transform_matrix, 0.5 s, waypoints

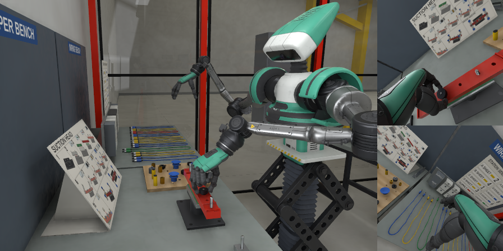R 376 -480 305, 1 0 -100, 100 0 0, 96, tips 15 -12 123, 21 106 124, 4 106 125, -13 107 122, -28 104 102. L 467 233 97, 1 0 -100, -100 -1 -1, 16, tips 16 -25 124, 15 -67 125, 6 -45 69, -10 -41 62, -22 -40 56. Base. Camera 687 1006 463, -21 -96 -20, -98 22 1
right matrix: -0.004 1.000 0.005 0.376 1.000 0.004 -0.005 -0.480 -0.005 0.005 -1.000 0.305; gripper: 0.096; thumb: 0.015 -0.012 0.123; index: 0.021 0.106 0.124; middle: 0.004 0.106 0.125; ring: -0.013 0.107 0.122; little: -0.028 0.104 0.102
left matrix: 0.008 -1.000 0.014 0.467 -1.000 -0.008 -0.004 0.233 0.005 -0.014 -1.000 0.097; gripper: 0.016; thumb: 0.016 -0.025 0.124; index: 0.015 -0.067 0.125; middle: 0.006 -0.045 0.069; ring: -0.010 -0.041 0.062; little: -0.022 -0.040 0.056
base: 0.000 0.000 0.000

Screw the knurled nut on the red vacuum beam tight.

left gripper: 0.000; thumb: 0.014 -0.038 0.121; index: 0.017 -0.052 0.123
